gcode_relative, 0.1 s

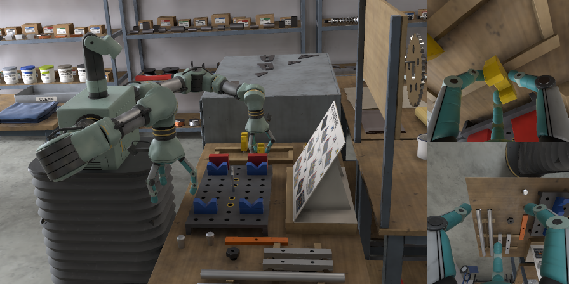R 328 -360 261, 0 0 -100, 50 87 0, 104, tips 0 -60 146, 52 30 147, -52 30 147. L 512 415 55, 5 1 -100, 100 0 5, 42, tips 0 30 145, 25 -15 145, -25 -14 145. Base. Camera 659 -1591 867, -15 92 -35, 99 14 -7

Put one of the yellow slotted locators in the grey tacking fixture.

T1 G91 G1 X0.0 Y0.0 Z0.0 A0.0 B0.0 C0.0 S103.8
T2 G91 G1 X-0.2 Y0.1 Z-0.3 A0.0 B0.0 C0.0 S49.7
